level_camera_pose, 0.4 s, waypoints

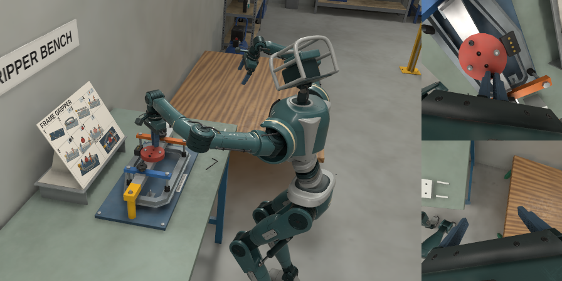R 207 831 2083, -32 91 24, -14 -30 94, 110. L -191 916 1489, 0 100 -1, -58 1 81, 8. Base. Camera 1086, 2 51 86, 100 -5 0
R552708771468591524486470594110 L452729622500600499442501581008 B500500500

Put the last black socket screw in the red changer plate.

L452730622500600499525501597000
